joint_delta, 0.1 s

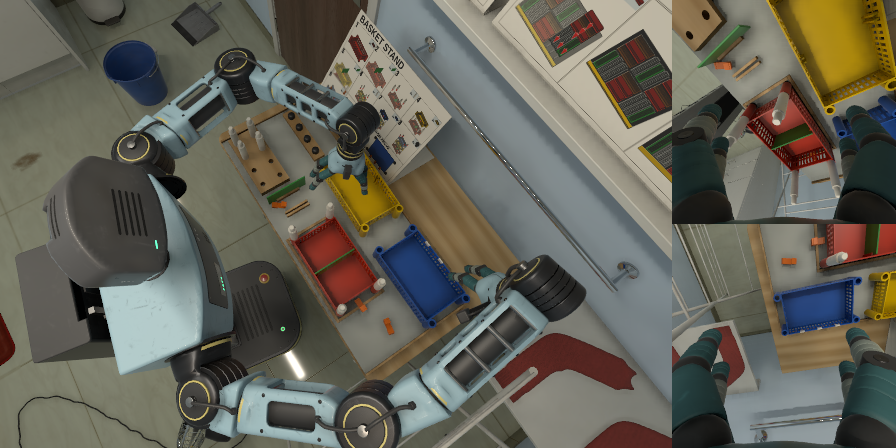R joints 114 33 -93 52 -80 110 111, 574 -287 369, 0 0 -100, 0 100 0, 112, tips 19 -66 131, 19 66 131, -19 66 131, -19 -66 131. L joints 89 33 -78 93 -80 103 38, 458 101 228, -16 -7 -98, 90 -42 -12, 112, tips 18 66 131, 19 -66 131, -19 -66 131, -19 66 131. Torso joints 754. Base. Camera 271 -231 1066, 16 27 -95, 92 -39 4

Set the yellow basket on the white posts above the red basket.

R500500500499500500500500i500500500m500500500 L493487472440441467550500i500500500m500499500r500500500 B500500500
